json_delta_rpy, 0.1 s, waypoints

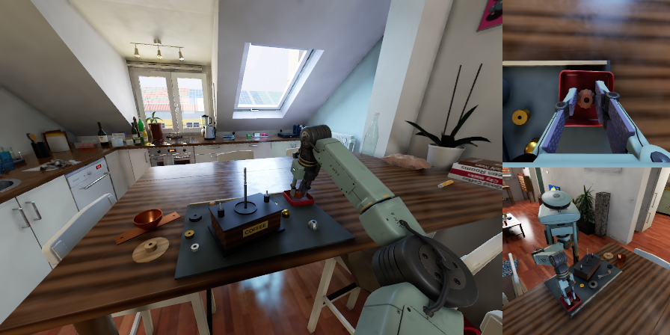R 875 -26 46, 35 12 -93, 44 -90 5, 30. Base. Head 13 19. Camera 247 21 352, 92 21 -32, 22 -97 0

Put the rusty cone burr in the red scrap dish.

{"arm": {"position": {"x": 0.1, "y": -0.6, "z": -7.1}, "grip": 0.11}, "base": {"forward": -0.1, "left": 0.1, "turn_left": 0.0}, "head": {"pan": -0.5, "tilt": 0.1}}
